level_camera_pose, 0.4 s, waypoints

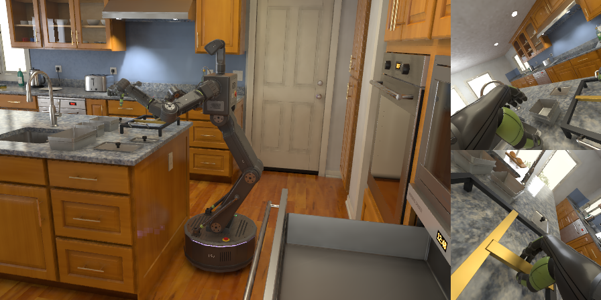R -456 514 2630, -4 100 3, -97 -4 23, 23, tips 15 26 125, 24 63 126, 6 64 125, -10 43 56, -22 42 50. L -633 329 2264, -21 82 54, 53 55 -64, 77, tips 15 -2 124, 21 -92 126, 4 -94 126, -13 -93 122, -28 -89 109. Base. Camera 1487, 1 27 96, 100 -2 0
R386628908496600503403496523023t500500500i500500500m500500500r500500500l500500500 L342582816479582554553555436077t500500500i500500500m500500500r500500500l500500500 B500500500

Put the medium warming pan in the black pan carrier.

R386627908496600503403496523036t500496500i500509500m500508500r500499505l500498505 L336593837465585539571551452043t500482500i500518500m500520500r500521500l500521500
